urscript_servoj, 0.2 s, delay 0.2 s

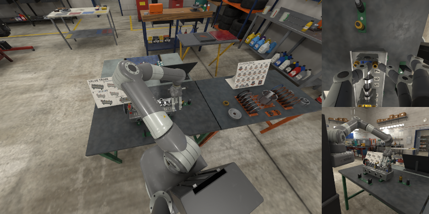R joints -21 61 -67 113 49 71 96, 493 -248 204, 0 0 -100, -96 27 0, 15, tips 0 -21 176, 30 94 176, 0 18 178, -30 108 170. Torso joints 901. Base. Head -26 55. Camera 5 125 960, 52 -25 -82, -44 -90 0
servoj([-0.3649, 1.0586, -1.1772, 1.9670, 0.8538, 1.2311, 1.6824])
rq_move(230)
set_thumb([0.000, -0.021, 0.176])
set_index([0.030, 0.094, 0.176])
set_middle([0.000, 0.018, 0.178])
set_ring([-0.030, 0.108, 0.170])
set_torso([0.901])
set_base([0.000, 0.000, 0.0000])
set_head([-0.4586, 0.9573])

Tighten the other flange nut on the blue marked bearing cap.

servoj([-0.3040, 0.9541, -1.0727, 1.9659, 0.7835, 1.1104, 1.2432])
rq_move(225)
set_index([0.030, 0.118, 0.162])
set_middle([0.000, 0.020, 0.178])
set_ring([-0.030, 0.122, 0.160])
set_base([0.000, 0.000, 0.0002])
set_head([-0.4567, 0.9580])
